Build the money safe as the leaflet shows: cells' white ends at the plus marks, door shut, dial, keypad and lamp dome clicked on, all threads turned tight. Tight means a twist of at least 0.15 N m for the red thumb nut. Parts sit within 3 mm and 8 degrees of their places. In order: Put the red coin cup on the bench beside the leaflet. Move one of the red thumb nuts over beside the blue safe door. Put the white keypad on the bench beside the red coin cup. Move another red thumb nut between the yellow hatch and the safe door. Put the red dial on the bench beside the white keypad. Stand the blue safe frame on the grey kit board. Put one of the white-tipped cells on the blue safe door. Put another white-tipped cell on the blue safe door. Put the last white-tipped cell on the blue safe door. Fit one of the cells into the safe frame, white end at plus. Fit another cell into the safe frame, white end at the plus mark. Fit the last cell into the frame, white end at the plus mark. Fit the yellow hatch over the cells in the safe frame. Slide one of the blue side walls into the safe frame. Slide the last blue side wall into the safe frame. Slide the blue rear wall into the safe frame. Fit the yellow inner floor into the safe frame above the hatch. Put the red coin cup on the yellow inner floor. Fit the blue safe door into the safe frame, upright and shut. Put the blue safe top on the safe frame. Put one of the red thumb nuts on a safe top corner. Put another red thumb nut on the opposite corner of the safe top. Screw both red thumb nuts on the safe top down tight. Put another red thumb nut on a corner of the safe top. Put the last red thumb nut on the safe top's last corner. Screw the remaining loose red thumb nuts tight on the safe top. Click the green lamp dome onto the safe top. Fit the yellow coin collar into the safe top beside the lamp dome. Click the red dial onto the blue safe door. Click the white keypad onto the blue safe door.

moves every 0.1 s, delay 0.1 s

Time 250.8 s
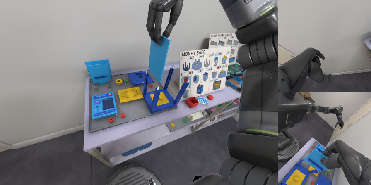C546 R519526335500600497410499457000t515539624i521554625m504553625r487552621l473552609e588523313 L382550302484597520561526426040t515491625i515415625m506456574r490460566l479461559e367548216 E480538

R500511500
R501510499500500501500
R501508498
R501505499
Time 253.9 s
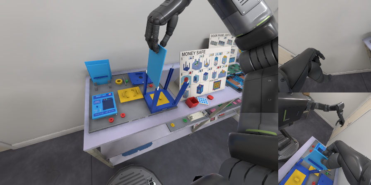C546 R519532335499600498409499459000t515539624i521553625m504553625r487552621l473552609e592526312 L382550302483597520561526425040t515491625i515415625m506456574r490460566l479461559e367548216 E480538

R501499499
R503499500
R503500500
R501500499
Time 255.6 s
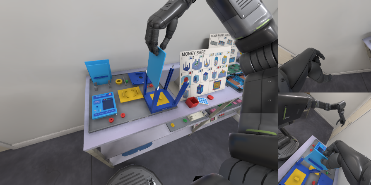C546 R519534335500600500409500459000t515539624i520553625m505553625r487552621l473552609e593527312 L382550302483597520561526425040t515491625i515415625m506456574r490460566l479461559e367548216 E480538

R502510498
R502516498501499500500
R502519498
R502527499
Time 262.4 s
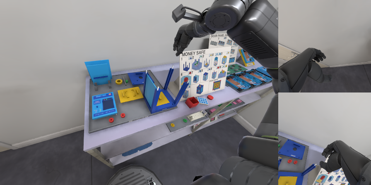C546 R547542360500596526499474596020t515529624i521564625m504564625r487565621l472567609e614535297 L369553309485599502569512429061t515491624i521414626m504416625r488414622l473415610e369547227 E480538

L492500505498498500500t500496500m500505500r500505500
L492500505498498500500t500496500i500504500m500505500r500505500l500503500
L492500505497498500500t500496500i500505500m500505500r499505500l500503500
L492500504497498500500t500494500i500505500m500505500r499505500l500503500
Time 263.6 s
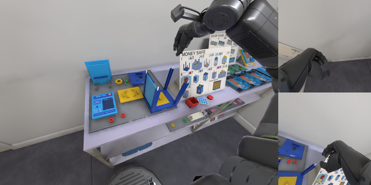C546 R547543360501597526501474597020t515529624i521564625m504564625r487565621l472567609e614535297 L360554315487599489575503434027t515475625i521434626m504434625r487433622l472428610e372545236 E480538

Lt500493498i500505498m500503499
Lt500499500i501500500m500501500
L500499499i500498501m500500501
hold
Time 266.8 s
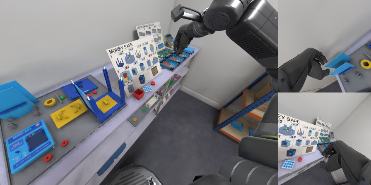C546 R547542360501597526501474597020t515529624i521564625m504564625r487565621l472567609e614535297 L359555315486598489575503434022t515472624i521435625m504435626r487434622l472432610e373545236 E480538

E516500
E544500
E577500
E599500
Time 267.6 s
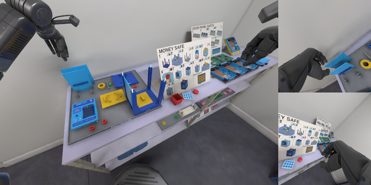C546 R600542325512597523544474586020t515529624i521564625m504564625r487565621l472567609e632534239 L412554369483598496538503408022t515472624i521435625m504435626r487434622l472432610e389545292 E507538

hold
hold
hold
hold
hold
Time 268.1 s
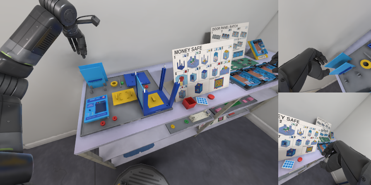C546 R608542317514597522551474582020t515529624i521564625m504564625r487565621l472567609e633535228 L424554376482598497530503405022t515472624i521435625m504435626r487434622l472432610e394545301 E512538

L501514499
L503528500500501500500
L503537500
L502532500
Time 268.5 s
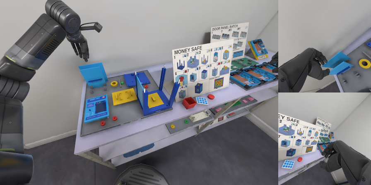C546 R608542317514597522551474582020t515529624i521564625m504564625r487565621l472567609e633535228 L425561376482598497529503404022t515472624i521435625m504435626r487434622l472432610e393547301 E512538

L501522499
L501510499
L500502499
L500500499
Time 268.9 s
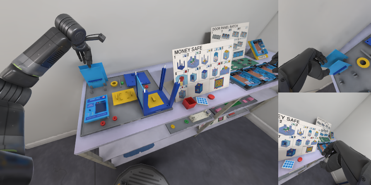C546 R608542317514597522551474582020t515529624i521564625m504564625r487565621l472567609e633535228 L426569376482598498529503404022t515472624i521435625m504435626r487434622l472432610e392552300 E512538

hold
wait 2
L499511499
L499522498
L499527498
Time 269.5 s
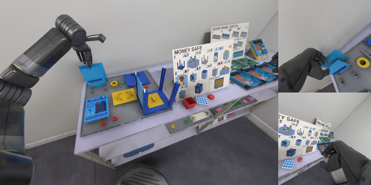C546 R608542317514597522551474582020t515529624i521564625m504564625r487565621l472567609e633535228 L425571376482598498529503404022t515472624i521435625m504435626r487434622l472432610e391552300 E512538

L499521499
L500513499
hold
hold
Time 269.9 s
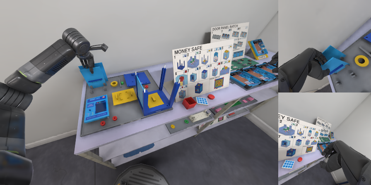C546 R608542317514597522551474582020t515529624i521564625m504564625r487565621l472567609e633534228 L425580376482598497529503404022t515472624i521435625m504435626r487434622l472432610e390556298 E512538

Lt500497500i500502500m500503500r500503500l500504500
Lt500495500i500505500m500506500r500506500l500506500
Ll500506500
Lt500496500i500505500m500506500r500506500l500506500
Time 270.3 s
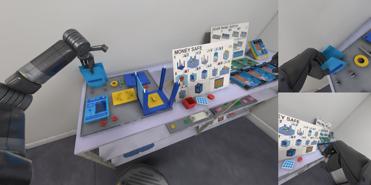C546 R608542317514597522551474582020t515529624i521564625m504564625r487565621l472567609e633535228 L425580376482598497529503404015t515468624i521438625m504439626r487438622l472437610e390556298 E512538

Lt500496500i500505500m500506500r500506500l500506500
Lt500496500i500505500m500506500r500506500l500506500
Lt500496500i500505500m500506500r500506500l501506499
Lt500496500i500505500r500505500
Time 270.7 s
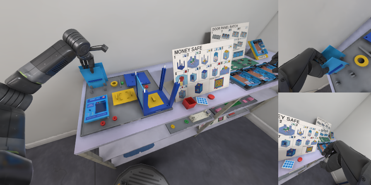C546 R608542317514597522551474582020t515529624i521564625m504564625r487565621l472567609e633535228 L425580376482598497529503404005t515464624i521443626m504445626r487444622l472443610e390556298 E512538

Lt499500500i500505500m500501499
Lt500493498i500502499m500503498r500502499l500503500
Lt501487495i499504497m500504497r501503498
Lt502482493i499506496m500505497r501504498
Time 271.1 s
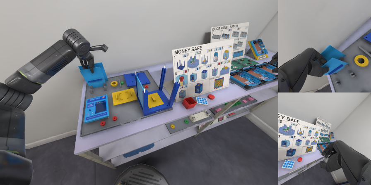C546 R608542317514597522551474582020t515529624i521564625m504564625r487565621l472567609e633535228 L425580376482598497529503404001t515464625i521447626m504447626r487448622l473447609e390556298 E512538

Lr501503499
Li500507498m500506498
L500497499
L500495499
L500491499r500504498
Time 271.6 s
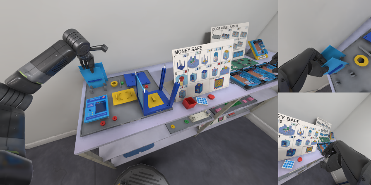C546 R608542317514597522551474582020t515529624i521564625m504564625r487565621l472567609e633535228 L425580376482598497529503404000t515462624i521448625m504448626r488448622l472449609e390556298 E512538

L500480499e502490502
L500470499
L500466499
L500469499
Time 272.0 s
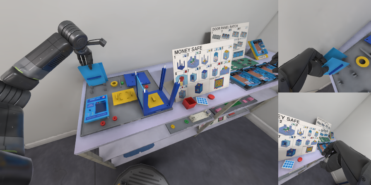C546 R608542317514597522551474582020t515529624i521564625m504564625r487565621l472567609e633535228 L425572376483598498529503404000t516462624i521447625m504448626r487449622l472449609e390553299 E512538

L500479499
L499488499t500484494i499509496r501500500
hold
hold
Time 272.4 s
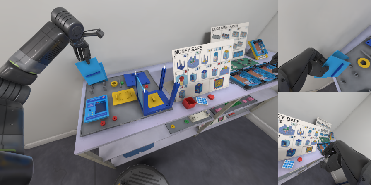C546 R608542317514597522551474582020t515529624i521564625m504564625r487565621l472567609e633535228 L425565376483598497529503404000t517461624i522446625m504449626r488450621l473449609e392550300 E512538

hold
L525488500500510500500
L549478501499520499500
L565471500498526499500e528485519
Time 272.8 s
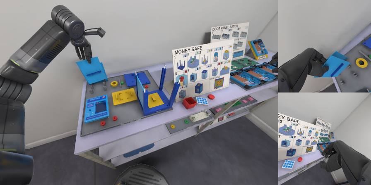C546 R608542317514597522551474582020t515529624i521564625m504564625r487565621l472567609e633535228 L431563376483598499522502402000t517461624i521446625m504448626r488450621l473449609e394550301 E512538

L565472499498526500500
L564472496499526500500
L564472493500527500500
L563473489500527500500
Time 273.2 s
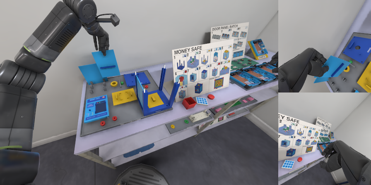C546 R608543317514597522551474582020t515529624i521564625m504564625r487565621l472567609e632535228 L456552376483598502487500401000t516461624i521446625m504448626r488450621l473449609e405544308 E512538

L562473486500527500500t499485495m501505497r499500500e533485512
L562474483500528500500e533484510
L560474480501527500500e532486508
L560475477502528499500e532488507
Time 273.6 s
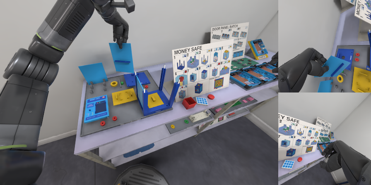C546 R608543317514597522551474582020t515529624i521564625m504564625r487565621l472567609e632534228 L481542371484598508451499413000t516461624i522446625m504448626r487449621l473449609e418538313 E512538

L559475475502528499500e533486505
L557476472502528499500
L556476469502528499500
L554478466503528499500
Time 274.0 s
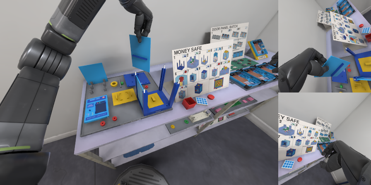C546 R608543317514597522551474582020t515529624i521564625m504564625r487565621l472567609e632535228 L504533361489598516422502437000t516460624i522446625m504448626r487449621l473449609e431533315 E512538

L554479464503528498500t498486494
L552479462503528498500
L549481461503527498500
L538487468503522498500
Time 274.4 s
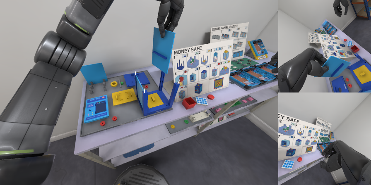C546 R608543317514597522551474582020t515529624i521564625m504564625r487565621l472567609e632535228 L526525348498597522405505471000t516461624i522446625m504448626r487449621l473449609e445529316 E512538

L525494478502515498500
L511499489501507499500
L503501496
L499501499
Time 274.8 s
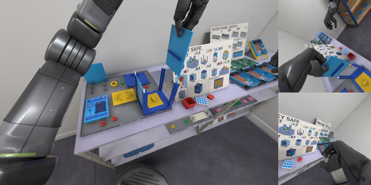C546 R607543317514597522551474582020t515529624i521564625m504564625r487565621l472567609e632534228 L535523340504597525401507488000t516461624i521446625m504448626r487449621l473449609e452528315 E512538

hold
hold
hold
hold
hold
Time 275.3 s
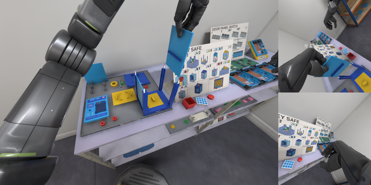C546 R607543317514597522551474582020t515529624i521564625m504564625r487565621l472567609e632535228 L535524340504597525401507488000t516461624i521446625m504448626r487449621l473449609e453529315 E512538

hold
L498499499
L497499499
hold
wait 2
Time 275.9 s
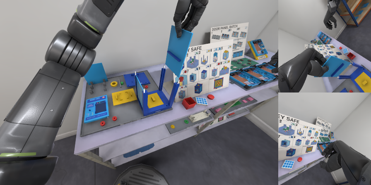C546 R607543317514597522551474582020t515529624i521564625m504564625r487565621l472567609e632535228 L535524340504597525401507488000t516461624i521446625m504448626r487449621l473449609e452529315 E512538

L498502502499499500500
L498506504498498500500
L498510503t497486495i499510496m500506497
L498511501500499499500
L499510499e493506502
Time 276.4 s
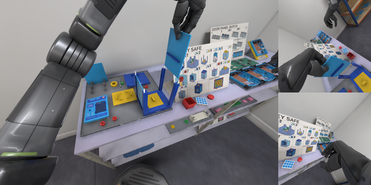C546 R607543317514597522551474582020t515529624i521564625m504564625r487565621l472567609e632535228 L535526342503597523401506486000t516461624i522446625m504448626r487449621l473449609e452530316 E512538

L499509499e496504502
L499505498
L499503499
hold
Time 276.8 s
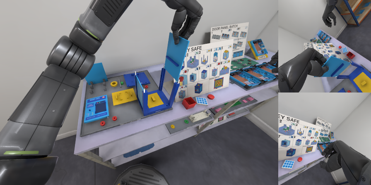C546 R607543317514597522551474582020t515529624i521564625m504564625r487565621l472567609e632534228 L535530342504597523401507486000t515461624i522446625m503448626r487449621l473449609e450532316 E512538

hold
hold
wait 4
L498498499500499500500
hold
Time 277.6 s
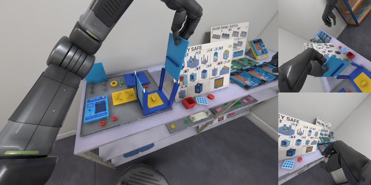C546 R607542317514597522551474582020t515529624i521564625m504564625r487565621l472567609e632534228 L535530342504597523401507486000t515461624i522446625m503448626r487449621l473449609e450533316 E512538

L499499499500499501500
hold
hold
hold
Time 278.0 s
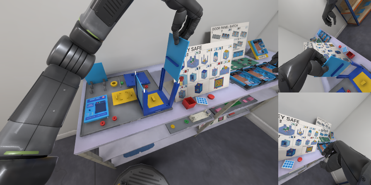C546 R607542317514597522551474582020t515529624i521564625m504564625r487565621l472567609e632534228 L535530342502597523401506485000t515461624i522446625m503448626r487449621l473449609e450532316 E512538

hold
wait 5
L499498498499499500500
L499499498t497486494m501507496
L499500499
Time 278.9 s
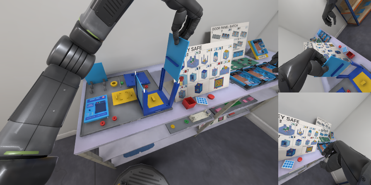C546 R607542317514597522551474582020t515529624i521564625m504564625r487565621l472567609e632534228 L535530342502597523401506484000t515461624i522446625m503448626r487449621l473449609e450532316 E512538

L499501499
hold
L499500499
hold
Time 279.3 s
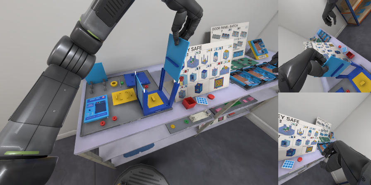C546 R607542317514597522551474582020t515529624i521564625m504564625r487565621l472567609e632534228 L535531341502597522401506484000t515461624i521446625m504448625r487449621l473449609e450532316 E512538

L498499499
L497499499
hold
L498500499
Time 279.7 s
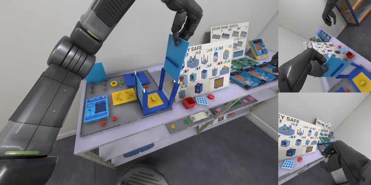C546 R607542317514597522551474582020t515529624i521564625m504564625r487565621l472567609e632534228 L535531341502597522401506484000t515461624i521446625m504448625r487449621l473449609e450533316 E512538

L499499500
L499500501
hold
L499501499501499500500
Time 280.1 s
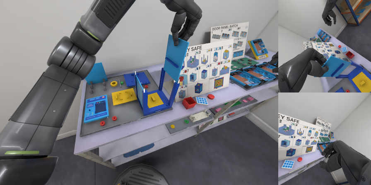C546 R607542317514597522551474582020t515529624i521564625m504564625r487565621l472567609e632534228 L535532342502597522401506484000t515461624i521446625m504448625r487449621l473449609e450533316 E512538

L499501498501500500500
L498501497501502500500
L498501498501501500500
L499501498
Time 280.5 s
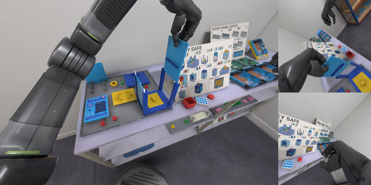C546 R607542317514597522551474582020t515529624i521564625m504564625r487565621l472567609e632534228 L535532341502597523401506485000t515461624i521446625m504448625r487449621l473449609e450533316 E512538

L500501498501499500500
hold
hold
hold
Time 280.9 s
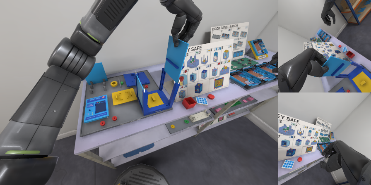C546 R607542317514597522551474582020t515529624i521564625m504564625r487565621l472567609e632534228 L535532341502597524401506484000t515461624i521447625m504448625r487449621l473449609e450534317 E512538

L499496499
L499492499
L499491499
hold
L498497499
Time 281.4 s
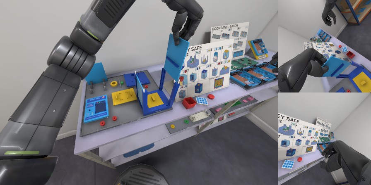C546 R607542317514597522551474582020t515529624i521564625m504564625r487565621l472567609e632534228 L535531341502597524401506484000t515461624i521447625m504448625r487449621l473449609e450532316 E512538

hold
Li499510496m501506497
hold
hold
hold
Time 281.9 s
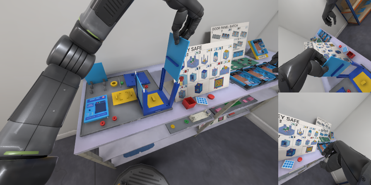C546 R607542317514597522551474582020t515529624i521564625m504564625r487565621l472567609e632534228 L535530341502597524401506484000t515461624i522447625m504448625r487449621l473449609e450532316 E512538

hold
L499499499
hold
L500499499500499499500
L500500500
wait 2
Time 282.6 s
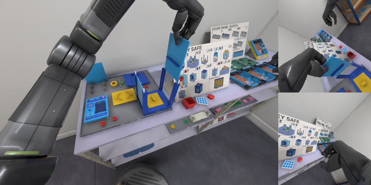C546 R607542317514597522551474582020t515529624i521564625m504564625r487565621l472567609e632534228 L536530341503597524402507483000t515461624i522447625m505448625r487449621l473449609e450532316 E512538

hold
hold
hold
Lt499486495
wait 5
L499500498
hold
L499501499
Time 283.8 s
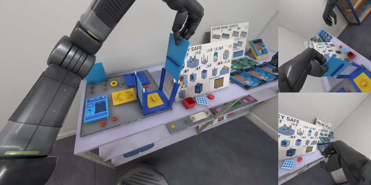C546 R607542317514597522551474582020t515529624i521564625m504564625r487565621l472567609e632534228 L536531341503597524402507483000t515461624i522447625m505448625r487449621l473449609e450532316 E512538

hold
L500499500
L498499499
L496499498
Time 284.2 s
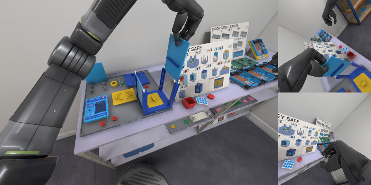C546 R607542317514597522551474582020t515529624i521564625m504564625r487565621l472567609e632534228 L536531342503597524402507483000t515461624i522447625m505448625r487449621l473449609e450533316 E512538

L496499498
L499499499
L500500500
L499500501
